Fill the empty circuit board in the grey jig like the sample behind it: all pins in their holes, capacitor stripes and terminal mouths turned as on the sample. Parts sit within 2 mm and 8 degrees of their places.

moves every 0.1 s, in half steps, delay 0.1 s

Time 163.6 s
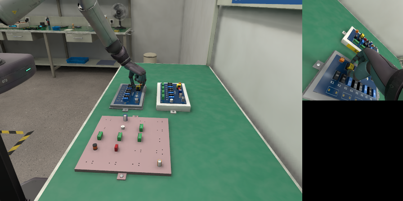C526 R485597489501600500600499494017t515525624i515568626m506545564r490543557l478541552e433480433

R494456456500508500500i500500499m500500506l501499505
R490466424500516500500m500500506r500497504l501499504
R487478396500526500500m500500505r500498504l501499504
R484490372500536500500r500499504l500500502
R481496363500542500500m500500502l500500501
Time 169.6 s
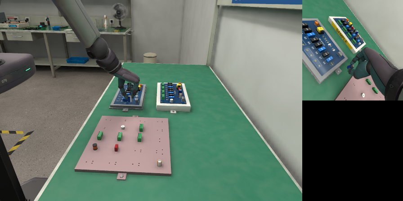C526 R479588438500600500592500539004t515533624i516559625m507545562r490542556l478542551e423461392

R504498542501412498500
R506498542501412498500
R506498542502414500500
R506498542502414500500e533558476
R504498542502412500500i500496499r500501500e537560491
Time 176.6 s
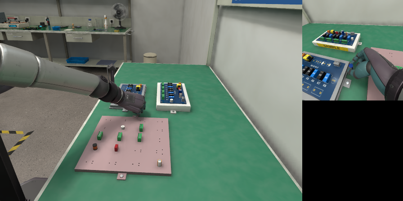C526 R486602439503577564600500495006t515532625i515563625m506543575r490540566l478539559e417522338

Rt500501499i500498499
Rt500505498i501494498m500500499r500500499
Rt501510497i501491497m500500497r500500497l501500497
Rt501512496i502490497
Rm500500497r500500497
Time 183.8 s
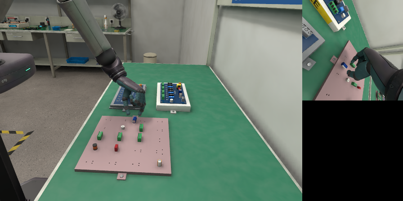C526 R485594414498592461600500494016t515525625i515569626m506543574r490540566l478539559e433472394

R496486483567500496500e447490375
R497488480567500496500e447508367
R497492478567500496500e445528357
R497498478567500496500e442556345
R497504478567500496500
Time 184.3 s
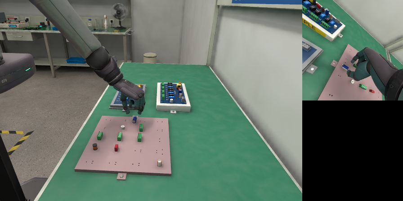C526 R485592413500600505600500494016t515525624i515569626m507543574r490540566l478540560e423470370

R497508478567500496500
R497510480567500494500
R498512482567500494500
R499516486565500495500
R500516490552500496500
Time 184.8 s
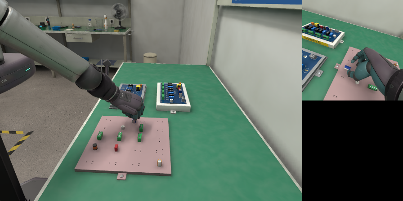C526 R484594411502587549600500495016t515525624i515569626m507543574r490540566l478540560e410490339

R499514494534500496500
hold
hold
hold
hold
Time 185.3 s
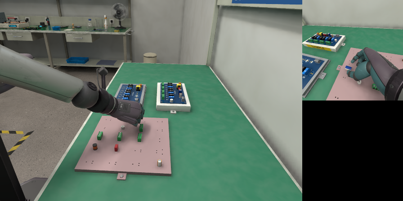C526 R485596410504576564600499495016t515525624i515569626m507543574r490540566l478540560e401507329

hold
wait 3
R497506513500510500500
R497512521500518500500
R497518521
R497522513500510500500
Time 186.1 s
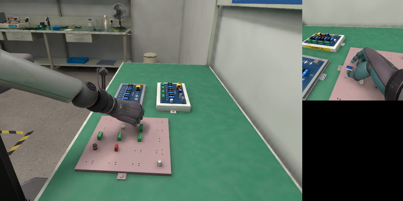C526 R485597412507576564599500489016t515525624i515569626m507543574r490540566l478540560e400511328

R499524504
R499524502
R498518500
R498512500
hold
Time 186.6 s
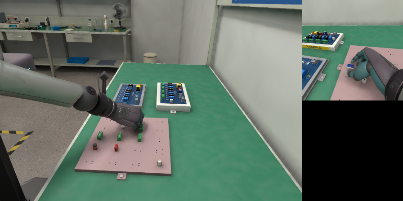C526 R485601413509576564599500486016t515525624i515569626m507543574r490540566l478540560e400518327

hold
hold
Rt499505500i500495500
hold
Rt499505500i500494500
Rt499505500i500494500
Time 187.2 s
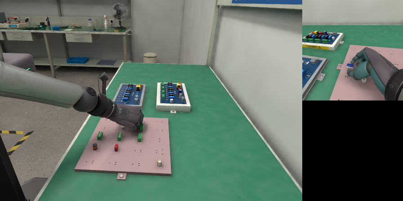C526 R485602413509576564599500486011t516528625i516566626m507543574r490540566l478540560e400519327

Ri500494500
Rt499505500i501494500
Rt499505500i501493500
Rt499504499i500496499l500500499
R499500502t499508497i501492496m500500498r500500498l500500498
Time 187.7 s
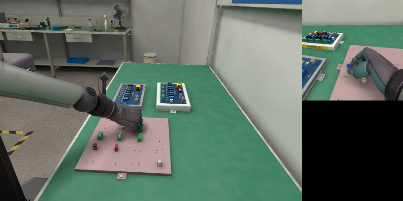C526 R485602413509576564599500486004t516532625i516559627m507543574r490540566l478540560e400519327

Rt500512496i502488495m500500497r500500497l501500497
Rt500512496m500500497
Rm500500497r500500497l501501497
Rt500510497i501490497m500500497r500500497
Rt500506498i501493498m500500497l500500498
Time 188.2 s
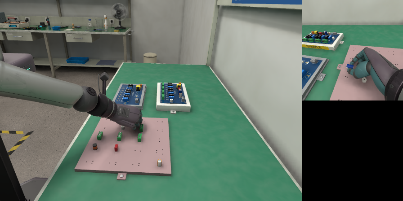C526 R485602413509576564599500486003t516533624i516558626m507543571r491540563l479540556e400519327

Ri501494498m500500497r499500497l500500498
Rm500500497r499501498
hold
hold
R498486500
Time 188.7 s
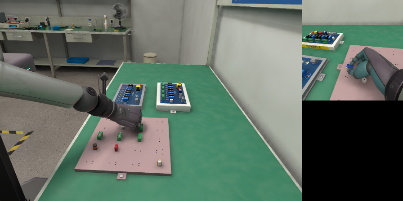C526 R485602413509576564599500486004t516532624i516559626m507544566r490541559l479540554e400519327

R498472500
R497456503496496501500
R497448503490490500500
R495452505478480501500
R496462507467470502500
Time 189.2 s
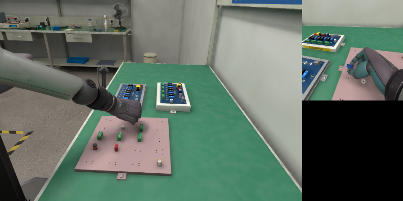C526 R484596413507578562599500489004t516532624i516559626m507544566r490541559l479540554e401511328

R495470512461464501500
R495476512456462498500
R492480510456460496500
R492484510455460492500
R490486511456460490500
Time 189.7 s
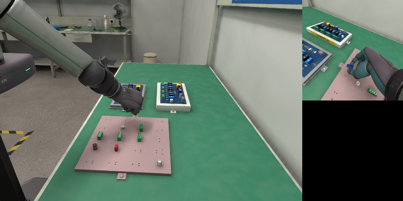C526 R483591414495592539599500514004t516532624i516559626m507544566r490541559l479540554e412484345

R489490513456460488500
R486492512458458488500
R484494512457458486500
R484496512458460481500
R484498512460460479500
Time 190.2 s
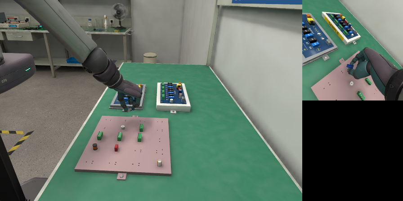C526 R481590415498600506590500544004t516532624i516559626m507544566r490541559l479540554e417468364

R484500512461460476500e508484531
R484500510463460476500
R482502511465460474500
R481502509466460471500
R481504509468460469500
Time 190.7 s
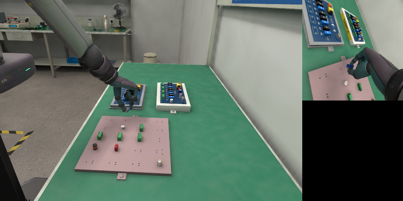C526 R479590417514598484576499565004t516532624i516559626m507544566r490541559l479540554e418466369

R481506507470460468500
R481508507473458465500
R481510507475458463500
R483512504477460462500
R484514504478460462500
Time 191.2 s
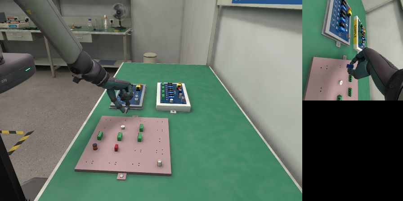C526 R476591417542587473555499584004t516532624i516559626m507544566r490541559l479540554e420469366

R486518501480460460500
R488520501482460459500e512570448
R490524500487466464500e510572448
R492526500491474471500
R494524499496482483500
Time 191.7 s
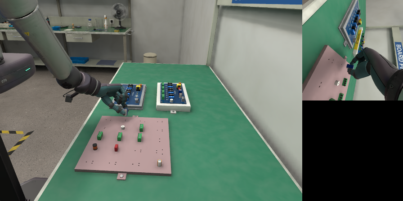C526 R475595418569569478531499595004t516532624i516559626m507544566r490541559l479540554e423480358

R496520499t501506499m500500501
R498512499
R498508500
hold
hold
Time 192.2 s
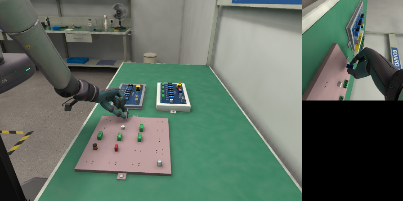C526 R475598418574565481526499597004t516532625i516559626m507544567r490541559l479540554e424487355

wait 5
R497502497
R494506493
R494508493
hold
Ri500495499
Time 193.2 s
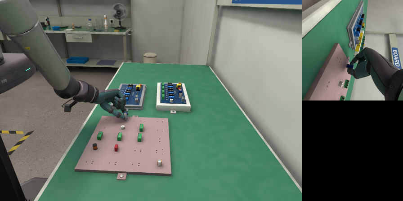C526 R475599417574565481526499597004t516532625i516559626m507544567r490541559l479540554e424488354

hold
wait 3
R498500500
hold
R498502500
hold
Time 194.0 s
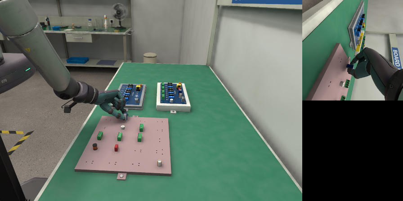C526 R475600417574565481526499597004t517533625i516559626m507544567r490541559l479540554e424489354

hold
hold
R500502498
hold
hold
R498500500
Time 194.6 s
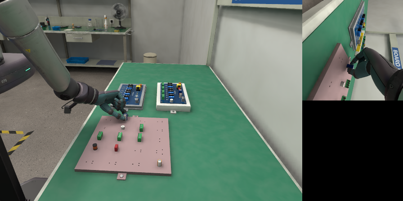C526 R475600417574565481526499597004t517533625i516559626m507544567r490541559l479540554e424489354

hold
hold
R498502500
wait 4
Rt500503499i500497499
Rt501500500i500499500
Rt500498500i500502500
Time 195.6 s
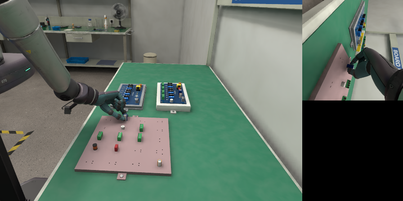C526 R475601417574565481526499597004t516532625i515560626m507544567r490541559l479540554e424490354

Rt500496500i499504500
Rt500492500i500510499m500500502r500500502l500500501
Rt499494500i499508500m500499503r500499504l500498503
Rt499498500i500504500m499500505r500499504
Rm499500504r500500504l501499503
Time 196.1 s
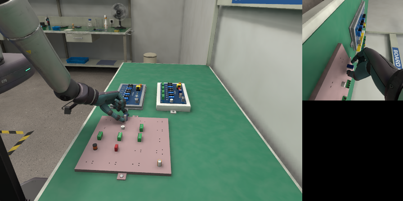C526 R475601417574565481526499597016t516525625i515569626m507543570r490540562l478539556e424490354

Rr500500502
Rm500500502r500500502l501500502
R498490500
R498478500r500500501l500500501
R498468500500510502500
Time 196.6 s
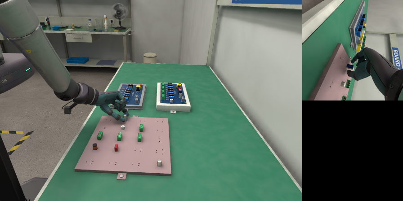C526 R475600417574565481526499597015t515526625i515569626m506543574r490540565l479539559e424490354

R500468502502524508500
R501472504506540515500
R503478505507552519500e521460561
R503484505509558520500e521464563
R503486505511560522500
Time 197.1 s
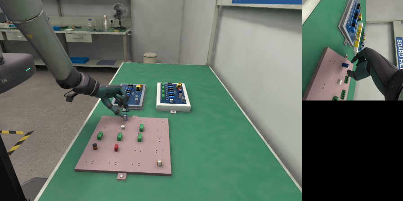C526 R475595417563571468546499589015t515526625i515569626m506543574r490540566l479539559e425482361

R503488503515562521500
R503488503517562519500
R504490501518564516500e512482542
R504490501518562516500e510488533
R504490499520562514500
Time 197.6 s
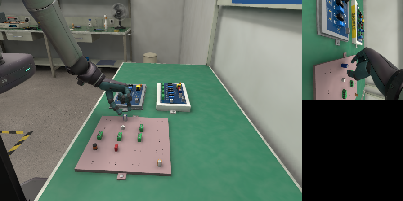C526 R475593417537582456578499562015t515526625i515569626m506543574r490540566l479539559e428477372

R504490499522562513500
R503490497523562511500
R504490499525562508500e504502507
R503490497524564506500e504508501
R503492497524562505500
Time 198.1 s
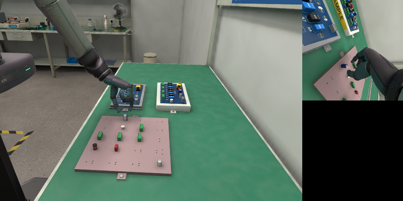C526 R475592417511591459597499524015t515526625i515569626m506543574r490540566l479539559e429475375

R503492495525562502500
R503494495525562500500
R505494495524562498500
R505498495524562496500e508520490
R503500495525562492500
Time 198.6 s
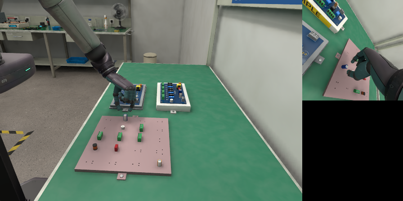C526 R476591417495596474598500481015t515526625i515569626m506543574r490540566l479539559e430477375

R501504494524562490500
R501504494522562489500
R499506494522562489500
R497508497520560487500
R497510497517554486500e514526497
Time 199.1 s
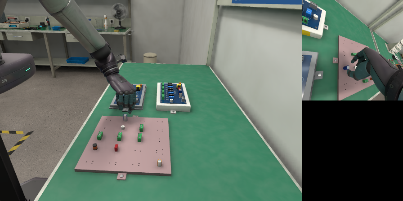C526 R476592417495600493582500442015t515526625i515569626m506543574r490540566l479539559e432481373

R498510499512542489500
R498510499
R498506499503512497500
hold
hold
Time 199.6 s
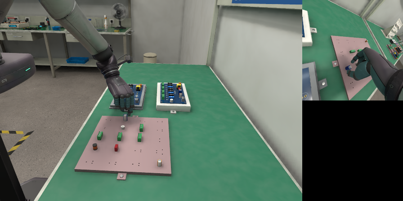C526 R476594417500600500566500425015t515526625i515569626m506543574r490540566l479539559e434485373

hold
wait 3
R498516499500496500500t499506500i500493500
R495530497500494500500
R495532497500494500500t500506500i501492500
R498520499t500505500i501492500
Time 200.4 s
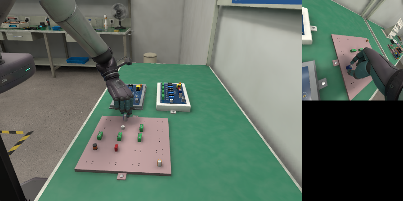C526 R476597417500600500568500426007t515531625i515563626m506543574r490540566l479539559e435486373

R498510499t500505500i501492500
Rt500503499i500495498
Rt501507497i501491496m500500499r500500499l500501499
Rt501511496i502488495m500500497r500500497l501500497
Rt501512496i502488495l501501497
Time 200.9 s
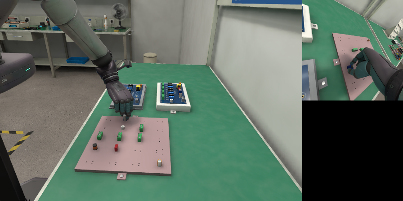C526 R476599417500600500569500427003t515533624i516559626m506543573r490540565l479539558e435488373

Ri502488496m500500497r500500497
Rm500500497r500500497l501500498
Rm500500497l500500498
R498496500m500500497r500500497l500500498
R498486500
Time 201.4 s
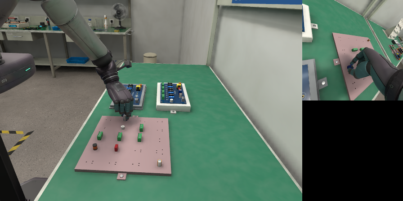C526 R476599417500600500568500427003t515533624i516559626m506544568r490540560l479540554e435488373

R499472502500496500500m500500497r500501497l500501498
R499454513500480500500
R502444524500460500500m500500497l500501498e472460484
R503450536500438498500
R503462549500424498500m500501498r500501499l500501499
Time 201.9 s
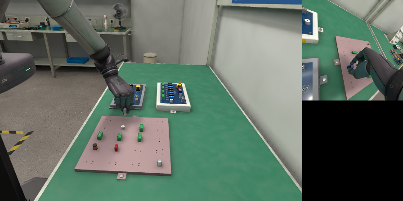C526 R476592419500600500577500436003t515533624i516559626m506544565r490541557l478541552e433483372

R504478552500418500500
R505486554500414500500
R504494552500414500500r499501499e482492476
R504496550502414500500
R503498549502414500500
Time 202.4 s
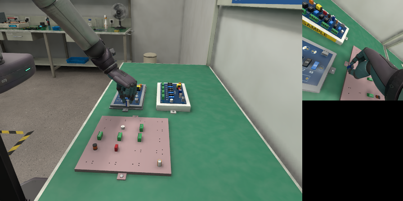C526 R478589430500600499599500487003t515533624i516559626m506545563r490542556l478542551e428478369

R505498546502412500500
R504498544502412500500e489486498
R504498544502412500500
R502498543502414500500
R503500545502414500500
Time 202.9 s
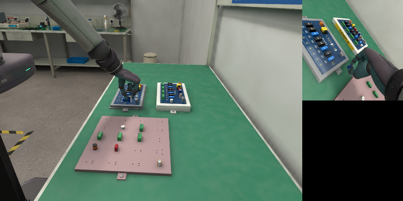C526 R479589440499600499586501551003t515533624i516559626m506545563r490542556l478542551e426474370

R504496544501414498500
R507494546501414498500
R507490546501414498500
R504492542502412500500
R502496543500412502500
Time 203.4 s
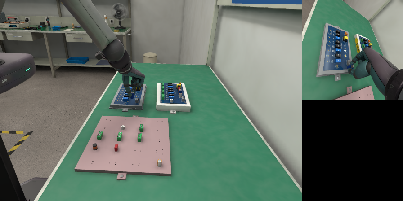C526 R480589448501600500548500588003t515533624i516559626m506545563r490542556l478542551e427465392

R500498541500414502500
R501500545499414502500
R501498547500414500500
R504500550500414500500e536554557
R505500554500414500500
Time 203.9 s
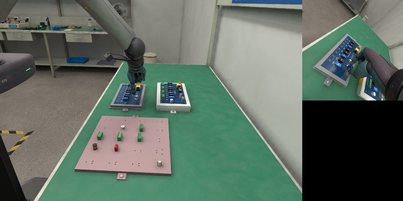C526 R481589458501600500490500600003t515533624i516559626m506545563r490542556l478542551e433471404

R506504558500414500500
R504512559498418500500
R503522545500436500500
R500532527500458500500
R500530508500478500500
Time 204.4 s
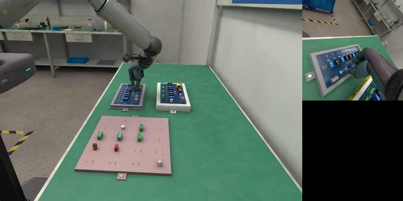C526 R482591469500600500441500580003t515533624i516559626m506545563r490542556l478542551e440484416

R499524502
R498514499
R498508499
hold
hold
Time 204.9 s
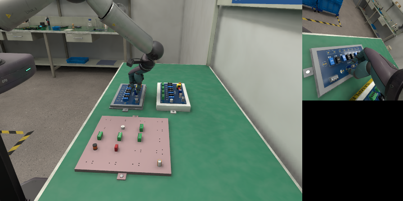C526 R482595469500600500435500576003t515533624i516559626m506545563r490542556l478542551e442489418

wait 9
R501500496
R503502495500498500500
R503504495
hold
R500504498
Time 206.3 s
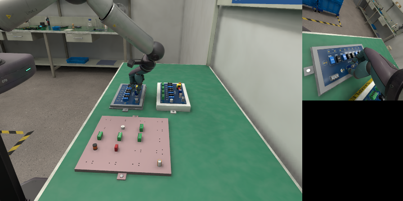C526 R483596469500600500435500576003t515533624i516559626m506545563r490542556l478542551e442490418

R498504499
R498506499
R498506499
hold
hold
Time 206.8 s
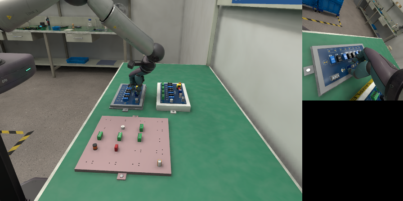C526 R483597469500600500435500576003t515533624i516559626m506545563r490542556l478542551e442491418

hold
hold
R498502499t502514496i503484494r500501500
R498504499i503483494
R498508499t502515495
R498508499
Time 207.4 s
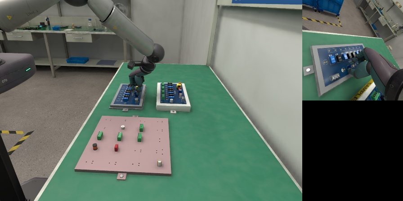C526 R483598469500600500435500576003t515533624i517558626m506545563r490543556l478542551e443491418

hold
R498508499
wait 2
R497502497t501507498i501492497
R497498497t499500500i500499500
Rt500498500i500502500
R497496497t500496500i500504500
R500484498t500494500i499508500m500500502r500499502l500499501
R497472495500502500500i499507499m500499505r500498504l501497503
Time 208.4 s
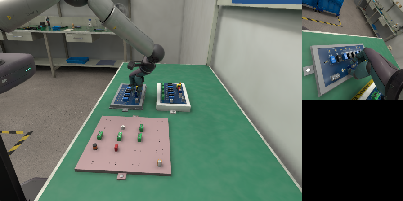C526 R483598469500600500435500576007t515531624i516561626m506545563r490543556l478542551e443492418

R493460479500506500500t500498500i499504499m500499504r500499503l501498505
R486458458500514500500i499501500m500499507r500499506l500499503
R478468425500532500500l500500502e475434446
R469480398500550500500i500499500m500500505r500499505l500500502e468426426
R465492381500566500500r500500502e462424410
